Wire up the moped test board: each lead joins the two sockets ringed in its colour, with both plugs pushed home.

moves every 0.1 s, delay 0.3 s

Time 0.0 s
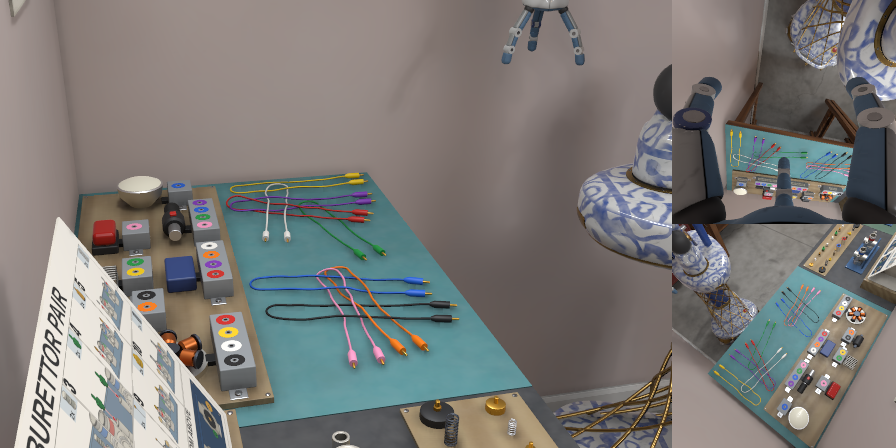C525 R603592661500600500497500400142t500418647i571541647m429541647e671515617

hold
R493502501500502499500t500506500i495497500m505497500
R481506503501505497500t500512500i490494500m510494500
R467516504503513492500t500511500i490494500m510494500
R456528505506523486500t500509499i491495499m509495499
R453537505509531482500t500506500i491495500m509495500
R455542504513534480500t500505500i490495500m510495500
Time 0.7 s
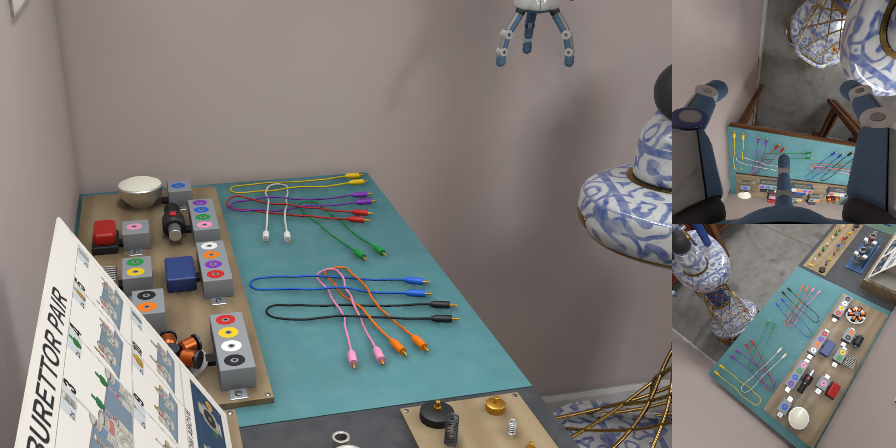C525 R596595662505600502487502401126t500429647i561535647m439535647e659514617

R460544504517535480500t500506500i490494500m510494500
R464545504520534481500t500507500i490494500m510494500
R467549504523533482500t500508500i490494500m510494500e419563490
R470553504525532482500t500508500i490494500m510494500
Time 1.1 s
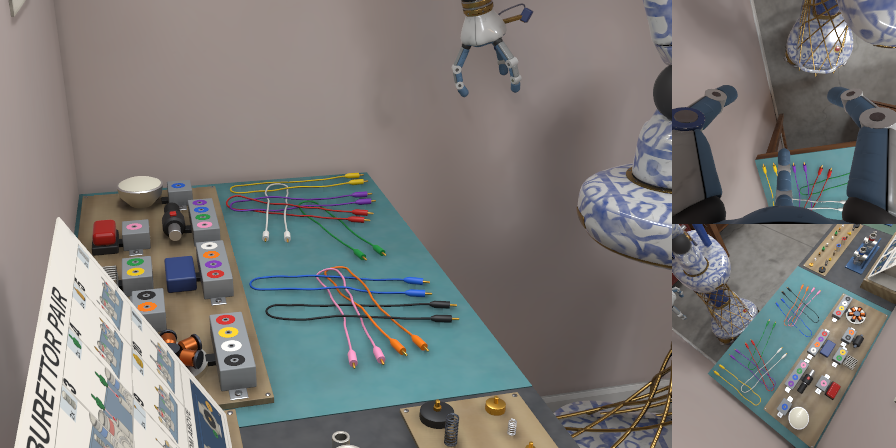C525 R578612664536593509447528420104t500437647i550529647m450529647e618525615

R477556504525527484500t500508500i490494500m510494500
R486558505523521487500t500508500i490494500m510494500
R496548504516513491500t500508500i489494500m511494500
R502533503508506496500t500511500i489494500m511494500
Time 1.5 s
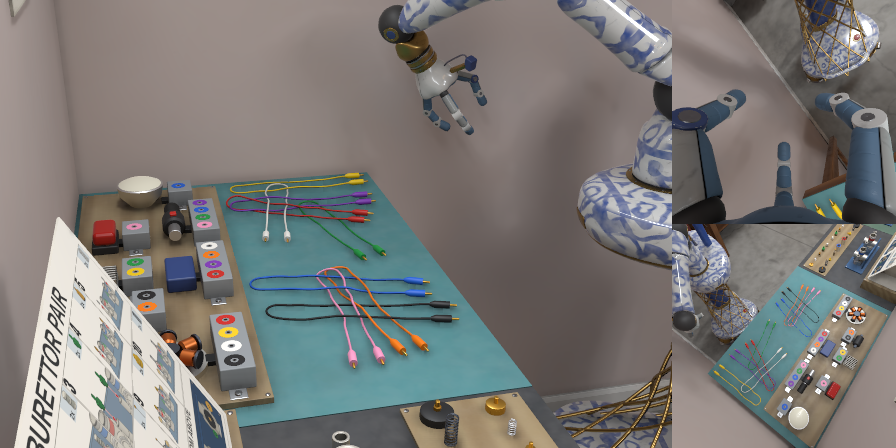C525 R566634665565575515433566466079t500447647i538522647m462522647e587555612

R504517502t500512500i489494500m511494500
R502506501t500512500i489494500m511494500
Rt500512500i495497500m505497500
Rt500513500i495497500m505497500
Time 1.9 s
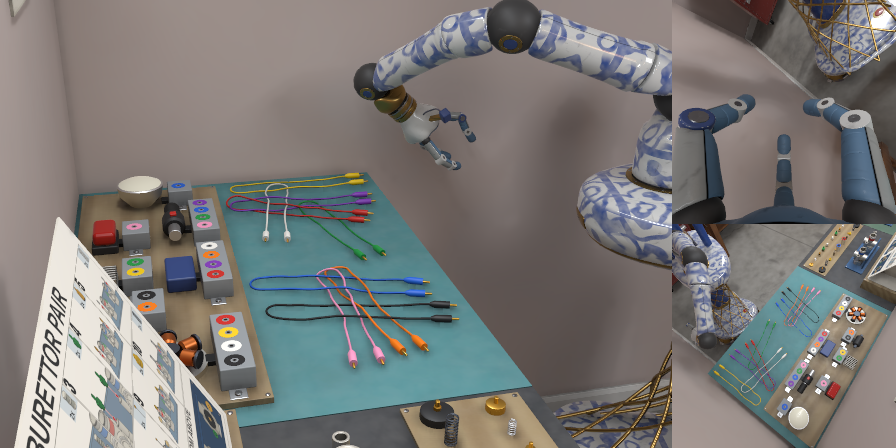C525 R566649666573566517436575485051t500459647i526515647m474515647e580571613

Rt500513500
Rt500504498i492495497m508495497
Rt500501500i499499500m501499500
Rt500504499i496497498m504497498
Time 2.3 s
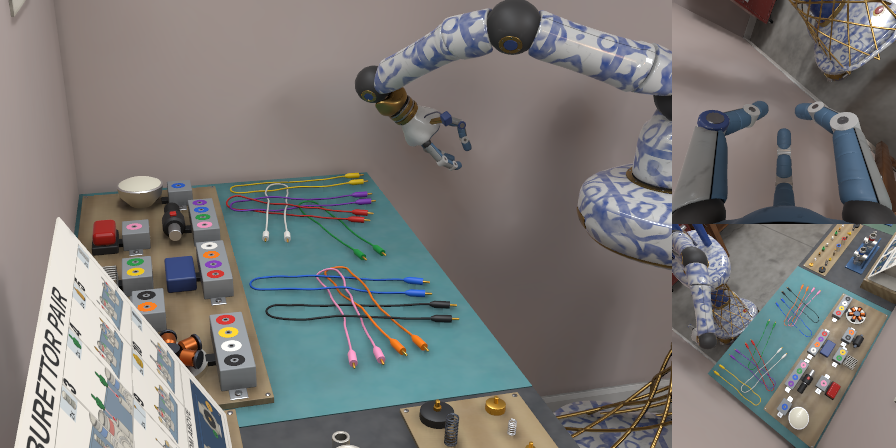C525 R566649666573567517435575485029t500475647i519511647m481511647e580571613

Rt500515494i485491491m515491491 B503501500
Rt500524488i474485481m527485481 B508502500
Rt500498501i502502501m498502501 B514504500
Rt500490506i512508507m488508507 B519506500
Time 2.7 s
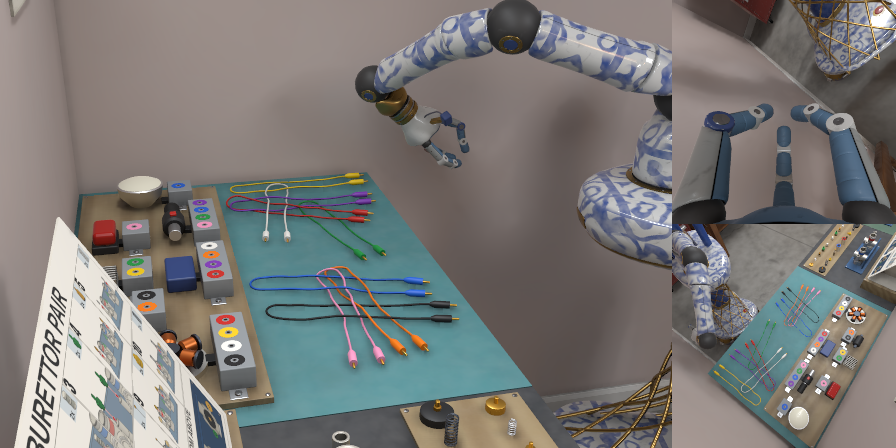C525 R566649666572567517435575485013t500482645i511506644m489506644e579571613

B524507500
B529509500
B533510500
Rm499501500 B536511500
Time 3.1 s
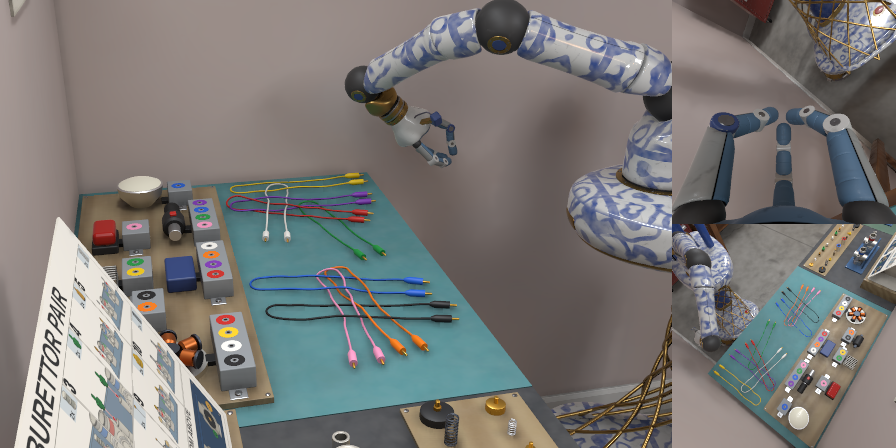C525 R558649664572567517435575485019t500481646i515508646m485508646e572571611

B539511500
B541512500
B543512500
B544513500
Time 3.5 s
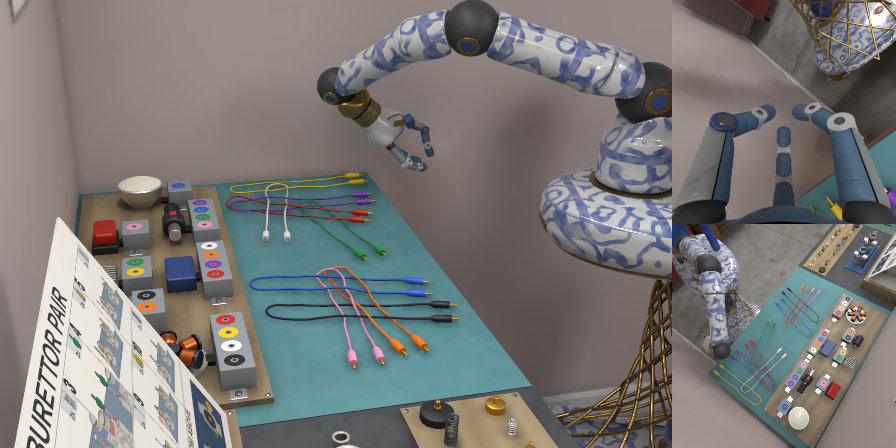C525 R543649660572567517435575485024t500480647i517509647m483510647e557571607

B543513500
B542513500
B541512500
B539511500
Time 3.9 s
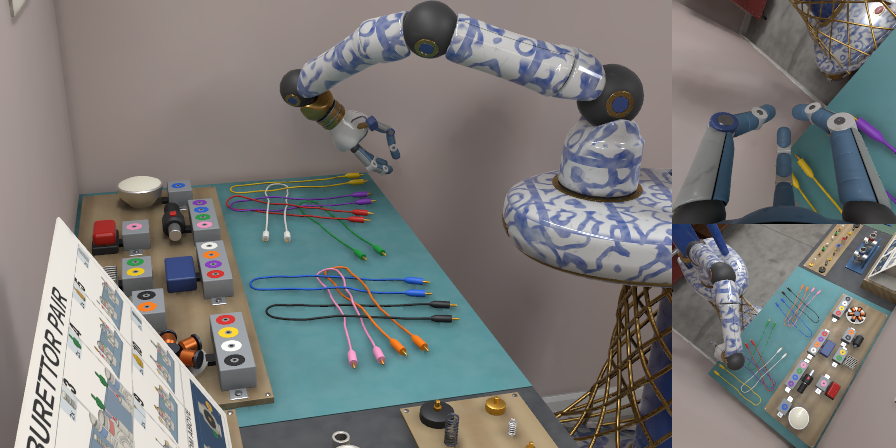C525 R524649656573567517435575485024t500480647i517509647m483510647e538571602

B536510500
B532509500
B528508500
B523507500
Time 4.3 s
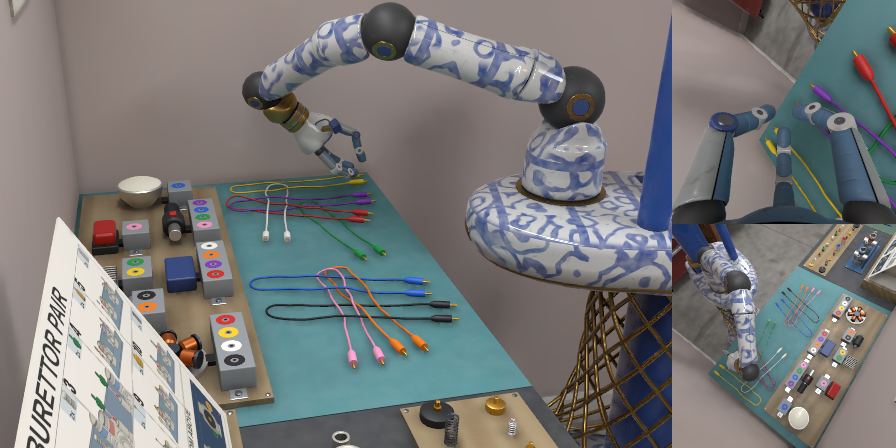C525 R507649651573567517435575485024t500480647i517509647m483510647e521571598

B518506500
B513504500
B508502500
hold
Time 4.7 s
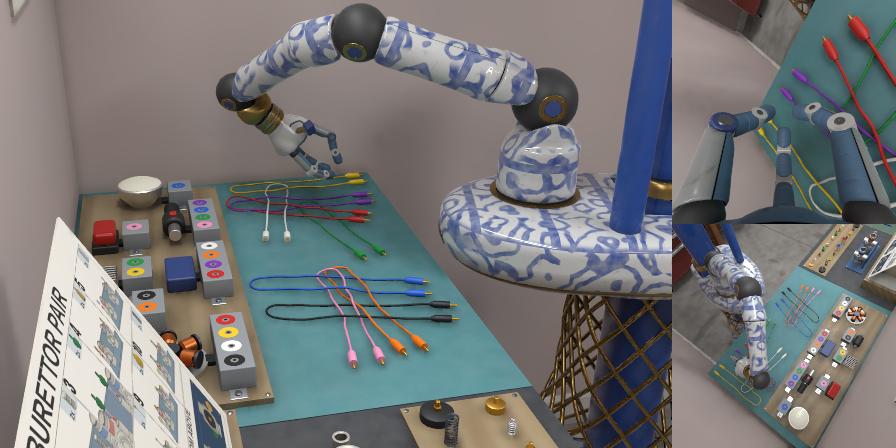C525 R496649648573567517435575485024t500480647i517509647m483510647e511571595

hold
hold
hold
R510510503500501500500
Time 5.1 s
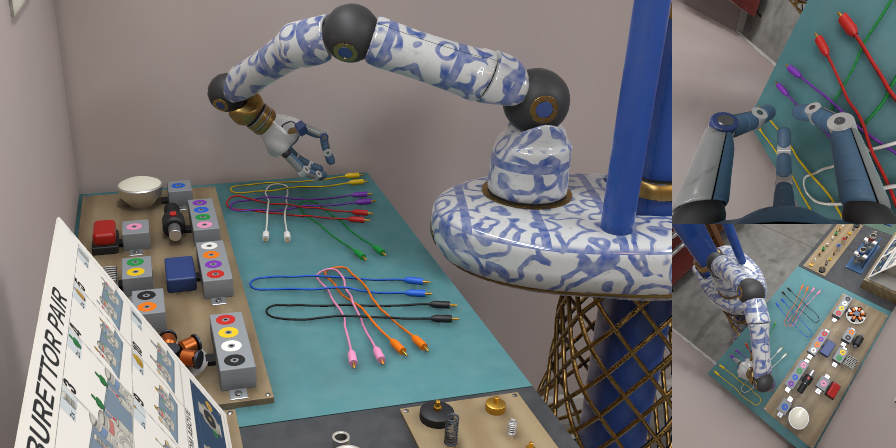C525 R495649648573567517435575485024t500480647i517509647m483510647e509571595

R520519506
R525523508500502500500
R523522508
R519518506
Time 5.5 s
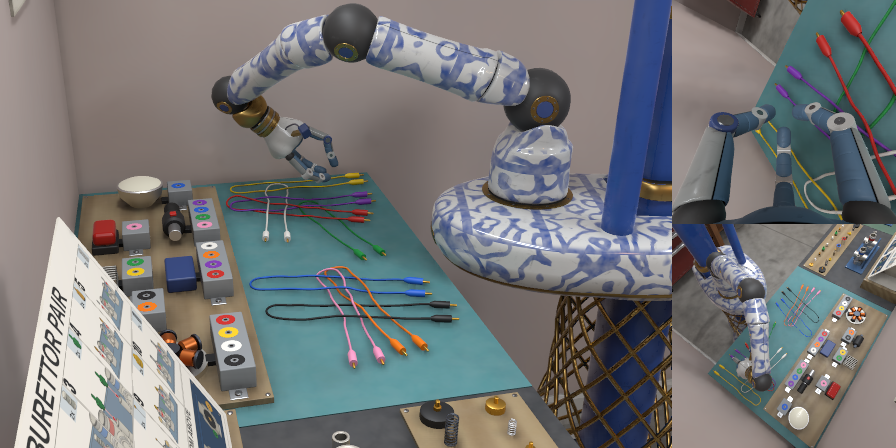C525 R499653649573566517435575485024t500480647i517509647m483510647e509571595

R514512503
R511510501
R510511502
R507516502
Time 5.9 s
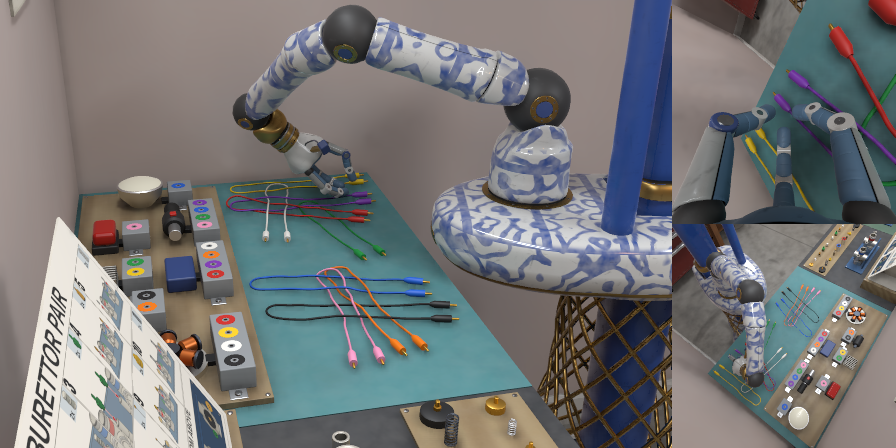C525 R507661652573566516435575486024t500480647i517509647m483510647e508572596

R503518501i500501500
R503516500i501505502
R503512500i502512504m496509504
Ri504516506m494514506
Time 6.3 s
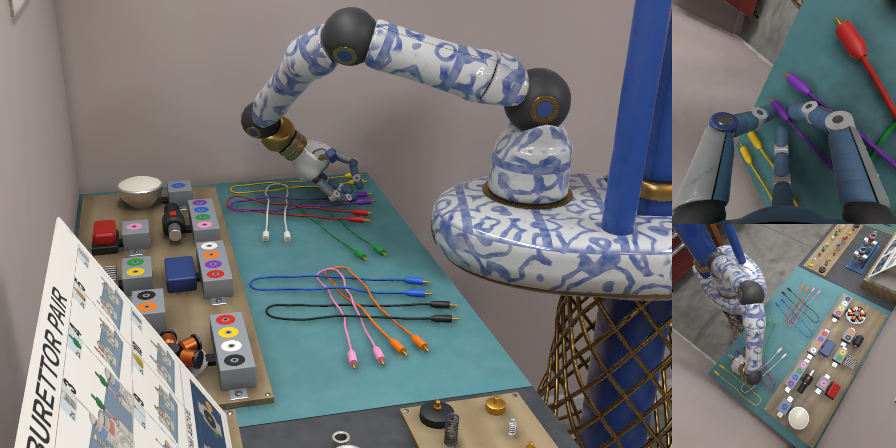C525 R509665652573566516435575486018t500480647i516500643m485500643e508574596

Ri505519507m493516507
Rt500493500i489506500m512505500
Rt500488499i478499487m522499487
Rt500485499
Rt500497500m516502490
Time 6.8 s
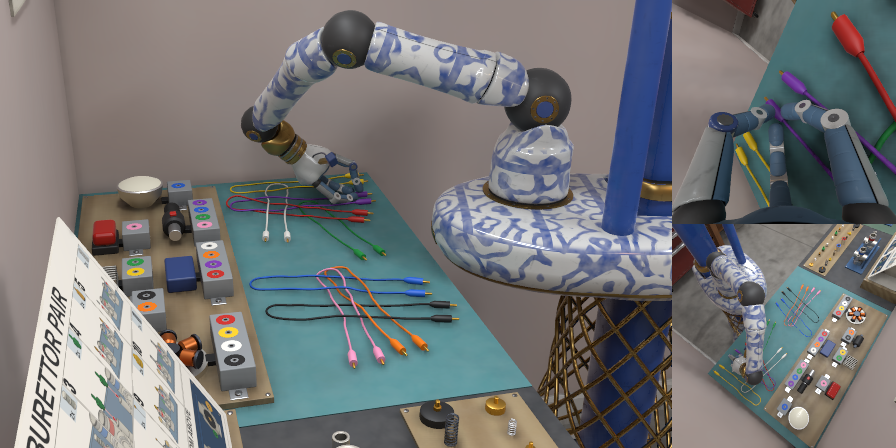C525 R509666652573567516435575486017t500479647i514497642m485497642e508574596

Rt500504500i484503491
Rt500514501
Rt500519499
hold
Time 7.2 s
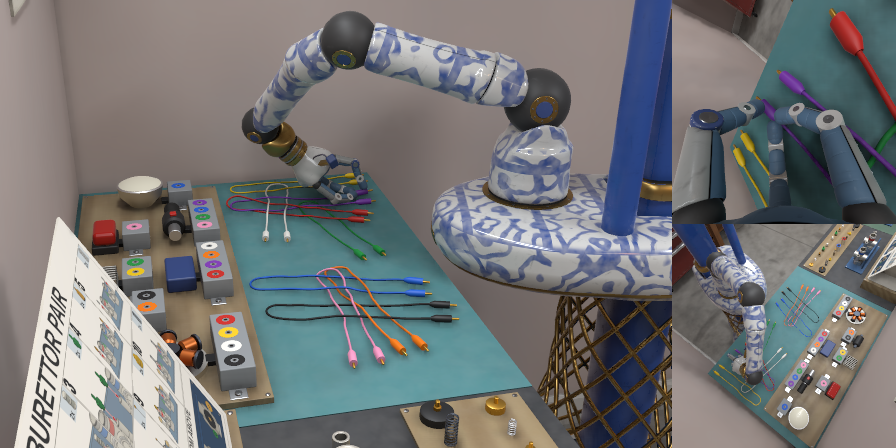C525 R509667652573567516435574486020t500467647i508492638m492493638e508574596

Rt500501497
Rt500499495
Rt500497494
Rt500500494
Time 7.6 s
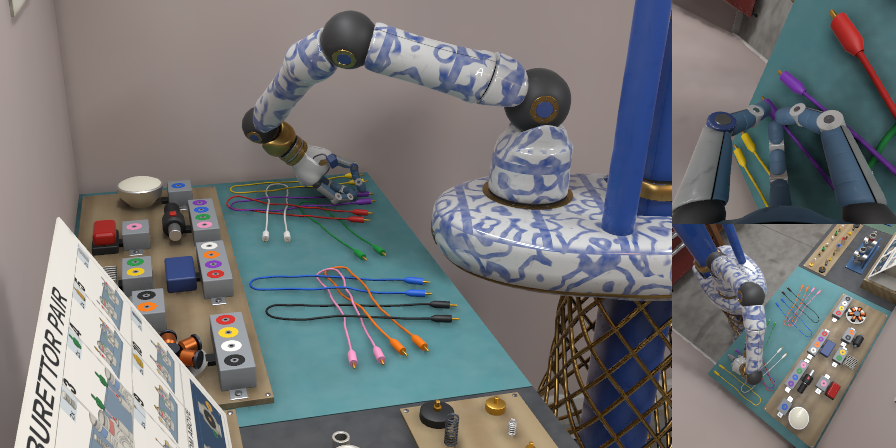C525 R510667652573567516435575486014t500475649i508494638m492494638e508574596

Rt500502497
Rt500502502
hold
R501502500
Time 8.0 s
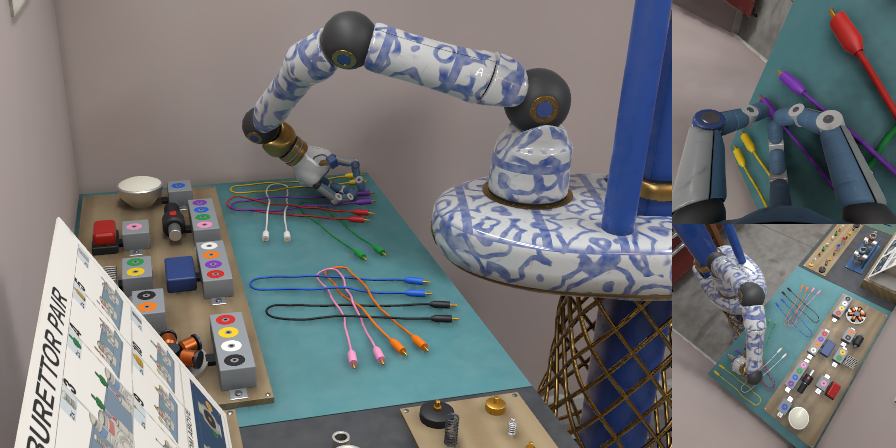C525 R510667652573567516435574486016t500473642i507492637m493492637e508574597

R499493499
R495480498500501502500t500509498
R484464493500501509500t500509497i484499489m515499490e512467490
R473455487500501518500t500502500i483498488m516498489e520453486
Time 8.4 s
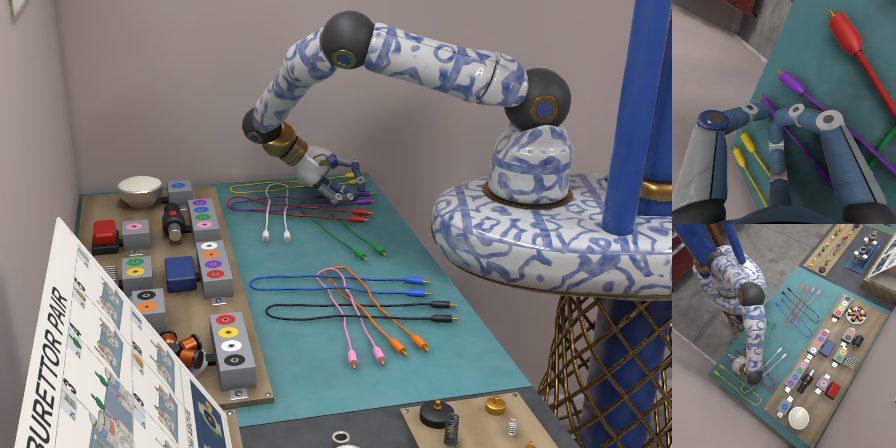C525 R510667652573567516435574486014t500474645i507494637m493494637e508574596

R464455482500501525500t500498501m517497488
R458459481500502530500t500496502i482497487
R454463479499503534500t500495503m518497488
R452468477498503536500
